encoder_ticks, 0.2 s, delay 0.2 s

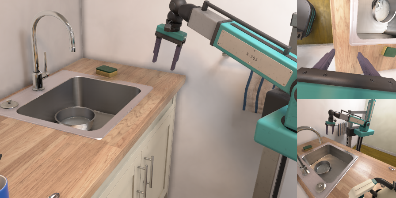R joints 89 105 115 1 -94 -108, 67 -666 300, 3 -20 -98, 32 -93 19, 84. Torso joints 618. Camera 1121 375 787, -62 -67 -41, -74 67 5
3062,3243,115,2063,982,824,84,618

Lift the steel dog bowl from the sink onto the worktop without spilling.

2992,3189,136,2065,1090,815,66,618
